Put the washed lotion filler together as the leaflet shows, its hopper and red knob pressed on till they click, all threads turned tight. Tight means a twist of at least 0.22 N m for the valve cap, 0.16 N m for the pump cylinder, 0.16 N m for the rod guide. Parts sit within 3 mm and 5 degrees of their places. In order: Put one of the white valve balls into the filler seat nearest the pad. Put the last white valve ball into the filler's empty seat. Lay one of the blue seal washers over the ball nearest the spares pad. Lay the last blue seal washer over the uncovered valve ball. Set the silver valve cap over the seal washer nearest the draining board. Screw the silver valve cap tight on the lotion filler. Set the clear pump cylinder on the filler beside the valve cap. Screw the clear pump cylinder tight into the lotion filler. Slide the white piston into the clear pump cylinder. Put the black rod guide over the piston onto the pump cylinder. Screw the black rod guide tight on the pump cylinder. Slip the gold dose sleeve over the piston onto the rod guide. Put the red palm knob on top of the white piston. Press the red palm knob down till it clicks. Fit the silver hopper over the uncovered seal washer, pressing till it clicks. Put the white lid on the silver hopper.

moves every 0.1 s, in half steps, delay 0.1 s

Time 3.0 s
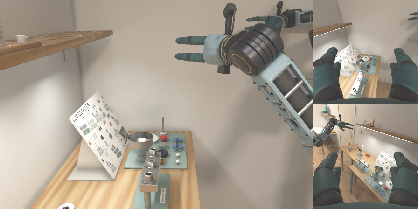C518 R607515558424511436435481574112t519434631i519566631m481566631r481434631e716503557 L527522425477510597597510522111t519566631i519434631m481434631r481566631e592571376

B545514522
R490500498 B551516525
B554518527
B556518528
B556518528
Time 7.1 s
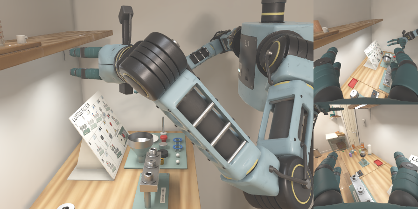C518 R491564495442514420421510560112t519434631i519566631m481566631r481434631e578536589 L474522392458511590591509541111t519566631i519434631m481434631r481566631e549571357

R506608475485544456500e555654429
R516612492490544452500e575634417
R528616507493542448500e592610409
R537616517496540446500e596586405
R549612523498536445500e597562406
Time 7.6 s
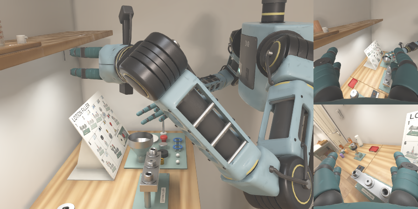C518 R491589490425529440453539579112t519434631i519566631m481566631r481434631e590570573 L474522392458510590591509541111t519566631i519434631m481434631r481566631e549571357

R556602524500530449500e590542410
R558590523500526453500e579526420
R554574520501520460500e564514431
R546556518500516469500e550508447
R535538512501510479500e535504463
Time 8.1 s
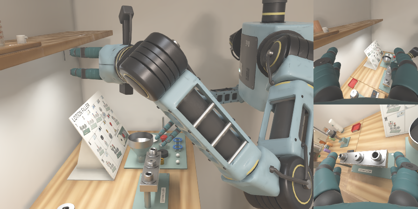C518 R503613495430557457490552585112t519434631i519566631m481566631r481434631e609579554 L474522392458510590591509541111t519566631i519434631m481434631r481566631e549571357

R520520506e519502480
R511506504500502496500e506500490
R504500503
hold
hold
